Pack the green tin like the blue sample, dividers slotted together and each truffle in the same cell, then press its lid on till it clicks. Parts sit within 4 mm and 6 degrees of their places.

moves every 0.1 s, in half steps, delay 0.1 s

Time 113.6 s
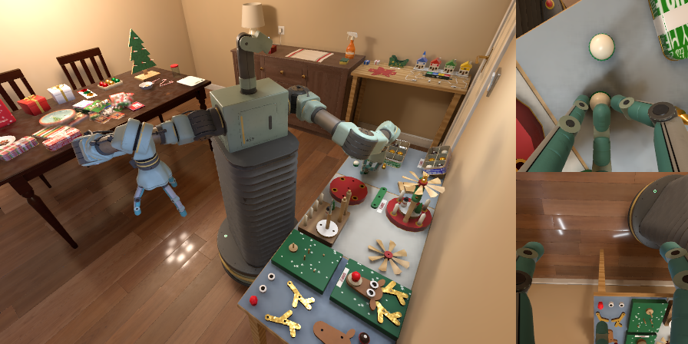C540 R418643388500600500591500542142t500418647i571541647m429541647e361611419 L620708490492598516556491582021t500520646i516482657m510506627e578629434

hold
hold
L501500502t500499501
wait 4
Lt500499499
hold
hold
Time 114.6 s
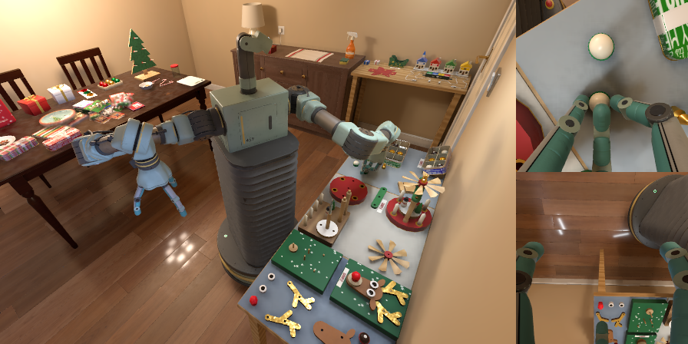C540 R418643388500600500591500542142t500418647i571541647m429541647e361611419 L620708490492598516556491582021t500520647i517482657m510506627e578629434

hold
hold
hold
hold
hold
hold
hold
hold
hold
hold
Lt500499501
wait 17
Lt500498500
Lt500499501
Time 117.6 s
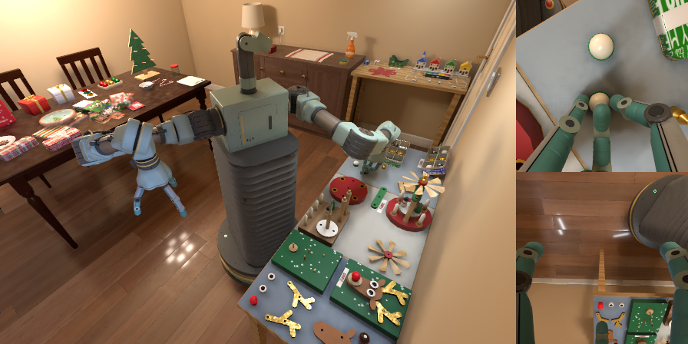C540 R418643388500600500591500542142t500418647i571541647m429541647e361611419 L620708490492598516556491582021t500520648i517482657m510506627e578629434

hold
Lt500498500
Lt500495498i500501500
hold
hold
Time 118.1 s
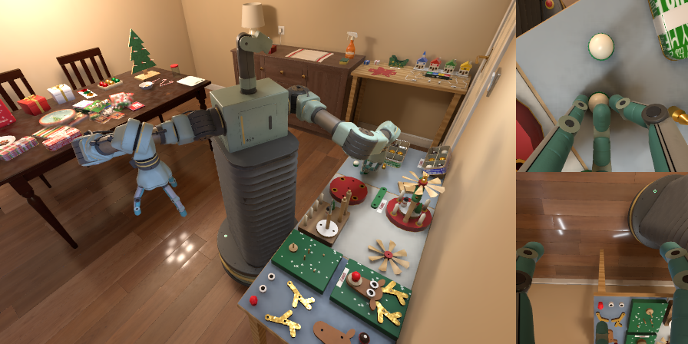C540 R418643388500600500591500542142t500418647i571541647m429541647e361611419 L620708490492598516556491582021t500518649i517481657m510506627e578629434

hold
hold
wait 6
L501496502
L501492502
L501478502
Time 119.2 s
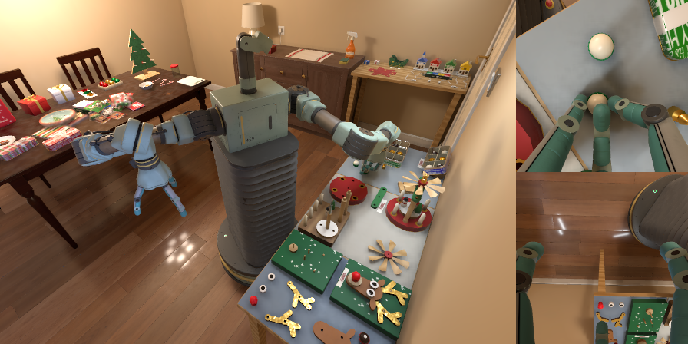C540 R418643388500600500591500542142t500418647i571541647m429541647e361611419 L620708490492598516556491582020t500517648i518480657m510506627e578629434

L505462505500498500500
L524444519500484500500
L551434534500466500500
L583442555500444500500
L606458569500428500500
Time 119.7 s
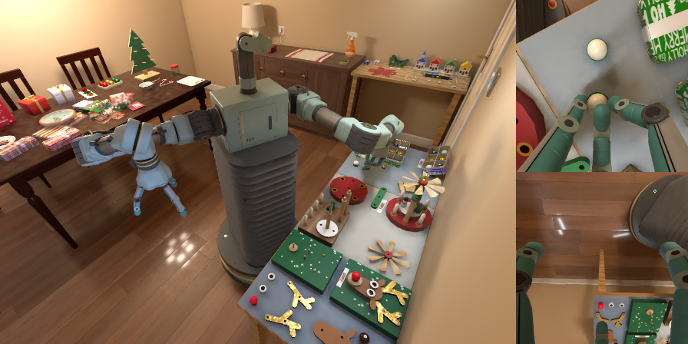C540 R418643388500600500591500542142t500418647i571541647m429541647e361611419 L623700492491598516550491586020t500517648i518480657m510505627e581623436

L619472581500418500500
L625478583500416500500
L619480581500418500500
L609484574500426500500
L579498554501446498500
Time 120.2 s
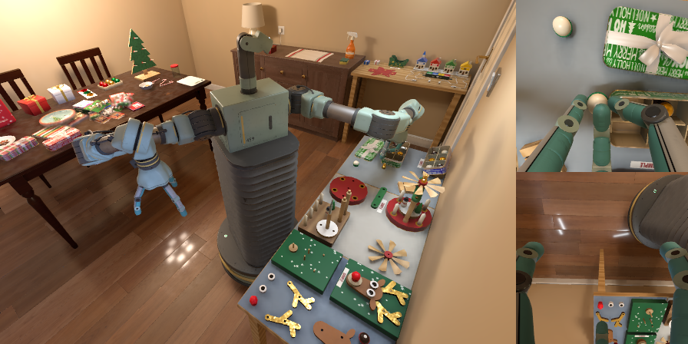C540 R418643388500600500591500542142t500418647i571541647m429541647e361611419 L646694506484598509499491600020t500517648i518480657m510505627e605623455

L547514533499466498500
L519518513
hold
hold
L499498502
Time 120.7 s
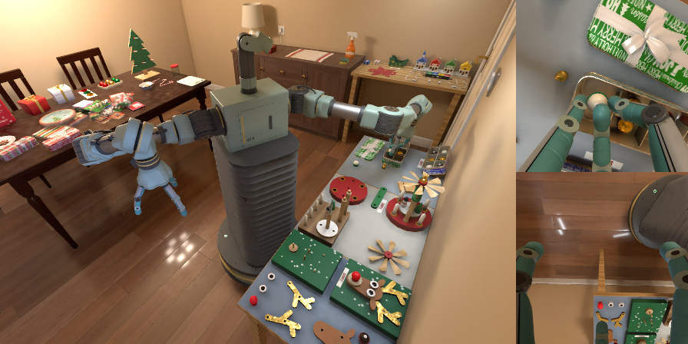C540 R418643388500600500591500542142t500418647i571541647m429541647e361611419 L657696513483598504474491596020t500517648i518480657m510505627e613627468

hold
hold
L499508502506498502500
L498520501510494503500
L498540499512494503500e497538497
L498552499e498544501
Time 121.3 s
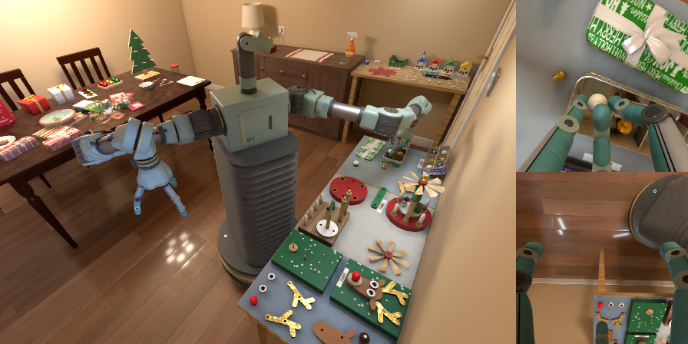C540 R418643388500600500591500542142t500418647i571541647m429541647e361611419 L657697514482598506473489596020t500517648i518480657m510505627e613629467

L499550502
L498540501
L499522502
hold
hold
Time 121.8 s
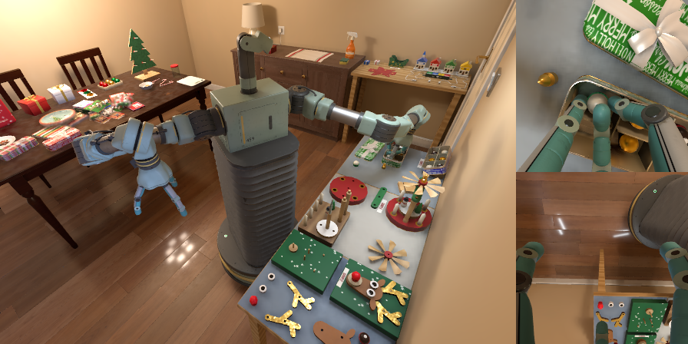C540 R418643388500600500591500542142t500418647i571541647m429541647e361611419 L657706514481598509471486595020t500517648i518480657m510505627e612636468

hold
hold
hold
L498498501
L498496501
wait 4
Lt500502500i501500500
Li501500500
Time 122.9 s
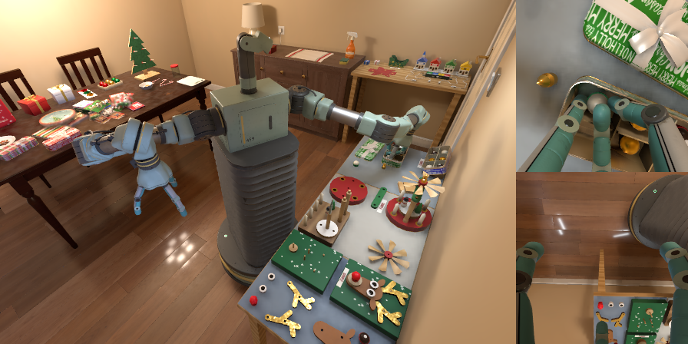C540 R418643388500600500591500542142t500418647i571541647m429541647e361611419 L657706514481598509471486595020t500517648i518480657m510505627e612636468

Li499500500
Lt500502500
Lt500502500i501500500
Li501500500
Lt500502500
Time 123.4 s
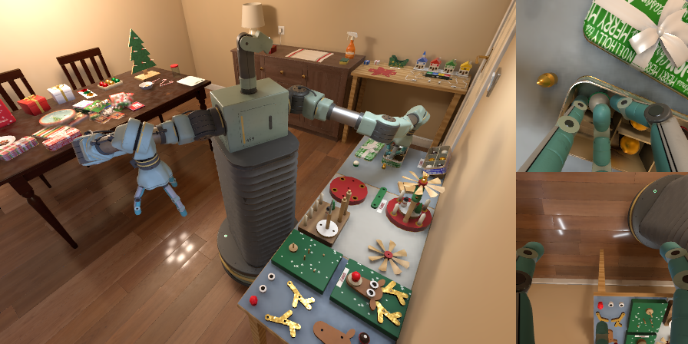C540 R418643388500600500591500542142t500418647i571541647m429541647e361611419 L657706514481598509471486595022t500520648i517480657m510505627e612636468

hold
Lt500502500
L498498501t500502500
hold
hold
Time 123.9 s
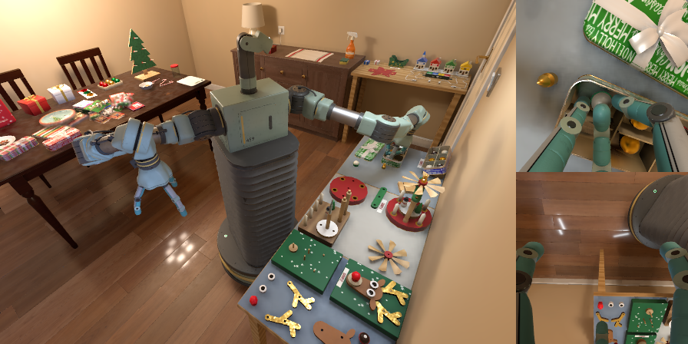C540 R418643388500600500591500542142t500418647i571541647m429541647e361611419 L657706514481598509471486595022t500522648i515482656m510505627e612636468

Lt500500499
Lt500499499
L500498500t500498499
L499498496t500498500
Lt500498500
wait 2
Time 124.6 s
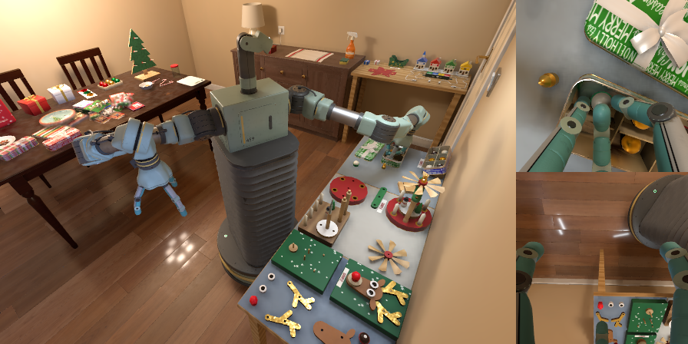C540 R418643388500600500591500542142t500418647i571541647m429541647e361611419 L656706513481598509471486595021t500521647i515482656m510505627e612636467

Lt500498500
Lt500498499
Lt500498499
Lt500502500i501500500
Lt500502500i500501500
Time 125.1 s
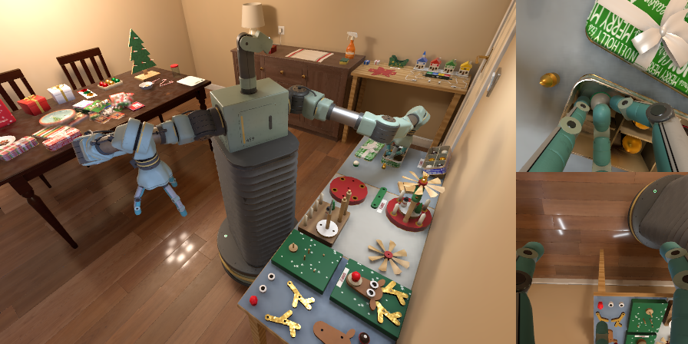C540 R418643388500600500591500542142t500418647i571541647m429541647e361611419 L656706513481598509471486595020t500519647i515482656m510505627e612636467

Lt500502500
Lt500502500i501499500
Lt500502500
Lt500502500
hold
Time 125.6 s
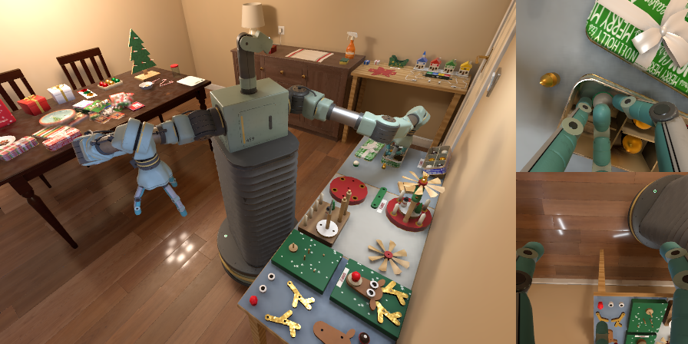C540 R418643388500600500591500542142t500418647i571541647m429541647e361611419 L656706513481598509471486595021t500523647i512484656m510505627e612636467

hold
hold
hold
L499498498
hold
L497498495
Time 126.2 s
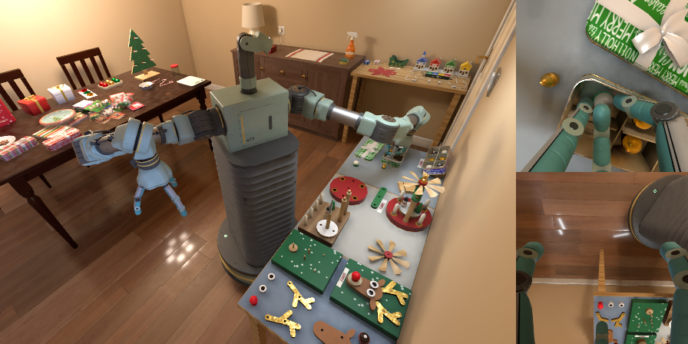C540 R418643388500600500591500542142t500418647i571541647m429541647e361611419 L656706513481598509471486595021t500524647i511484656m510505627e612636467

hold
Lt500499500
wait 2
L499498502t500502500
hold
Lt500502500
Lt500502500
hold
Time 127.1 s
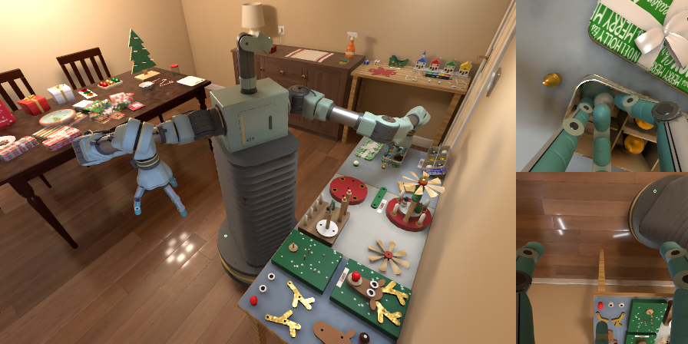C540 R418643388500600500591500542142t500418647i571541647m429541647e361611419 L656706512481598509471486595022t500527647i511484656m510505627e612637466

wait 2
Lt500501500
Lt500502500
hold
Lt500501500
hold
Lt500500499
Lt500499499
L499488502t500498499
L499472502
L498450501t500500501
L496430501
L474428497498500499500
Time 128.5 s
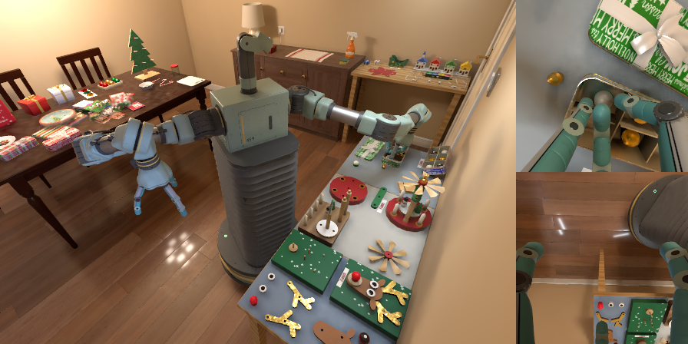C540 R418643388500600500591500542142t500418647i571541647m429541647e361611419 L656702512481598509471486595022t500526646i511484656m510505627e612634466

L436442491497500497500
L398464485493500494500
L375482481493500494500
L366492481493500494500
L364496483493500494500
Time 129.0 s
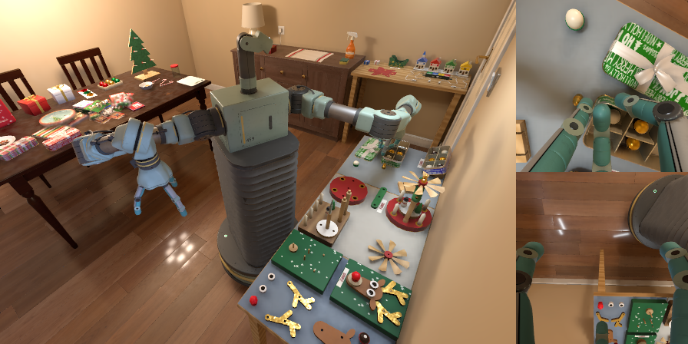C540 R418643388500600500591500542142t500418647i571541647m429541647e361611419 L641693510485599506471490595022t500526647i511484656m510505627e605625456

L368498484493500494500
L376500486493500494500e445478450
L400508488495500497500
L436520493496500499500
L468522498
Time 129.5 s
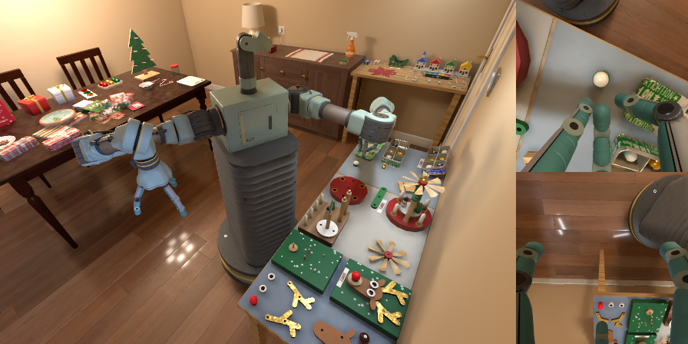C540 R418643388500600500591500542142t500418647i571541647m429541647e361611419 L616693506489599501470496595022t500526647i511484656m510505627e594621445

L489518501
hold
hold
hold
hold
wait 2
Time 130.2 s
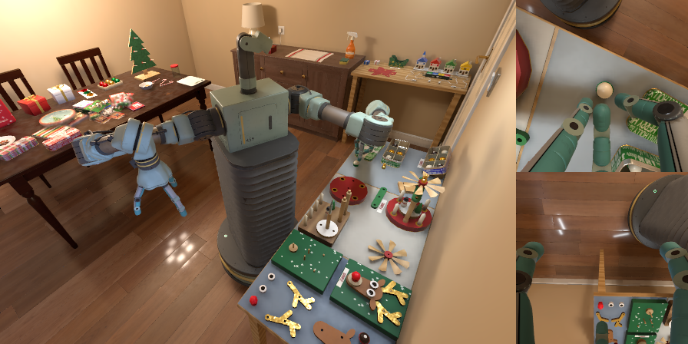C540 R418643388500600500591500542142t500418647i571541647m429541647e361611419 L614696506489599501470496595022t500526647i511484656m510505627e592623443

L501500502
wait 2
L501514502
L501530504
L501548504
L500556506
L499550504
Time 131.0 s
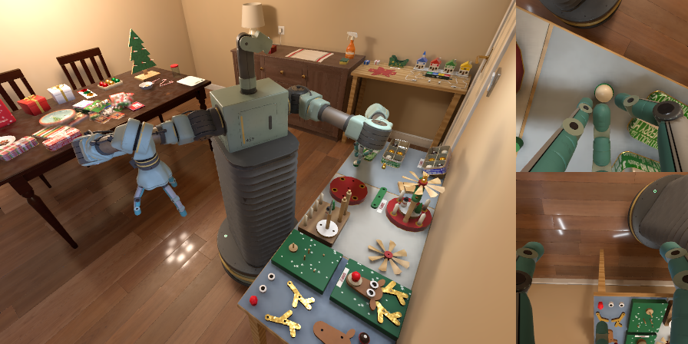C540 R418643388500600500591500542142t500418647i571541647m429541647e361611419 L614702506489599501470496595022t500526647i512484656m510505627e593627444

L499536504
L499520502
hold
hold
hold
